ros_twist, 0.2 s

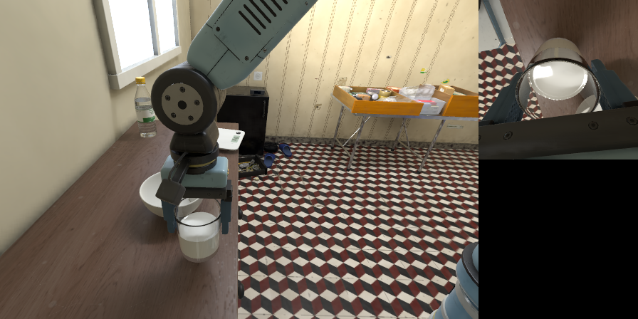R 224 568 95, 0 0 -100, 0 100 0, 81. Camera -92 512 407, 87 -2 -50, 0 -100 4

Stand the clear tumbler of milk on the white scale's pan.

twist: {linear: {x: 0.017, y: 0.000, z: 0.069}, angular: {x: 0.00, y: 0.00, z: 0.00}}
gripper: {position: 0.071}
